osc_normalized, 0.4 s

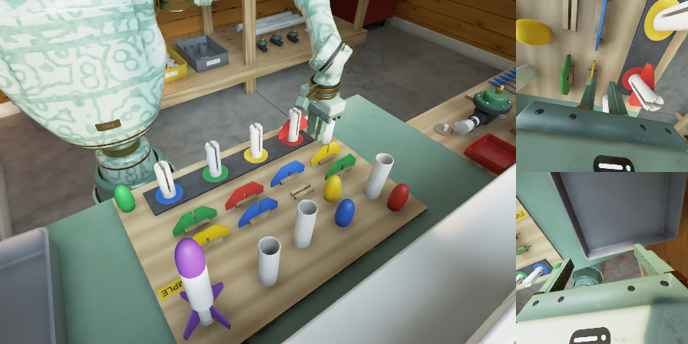R 478 -254 249, 0 0 -100, 0 -100 0, 110. L 392 482 110, -2 0 -100, -99 -15 2, 21. Base. Camera 909 68 620, -63 30 -71, 43 90 1

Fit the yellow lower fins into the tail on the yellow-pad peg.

[0.000, 0.000, 0.000, 0.000, 0.000, 0.000, -1.00, 0.110, 0.042, -0.088, 0.000, 0.000, 0.000, 0.61, 0.000, 0.000, 0.000]
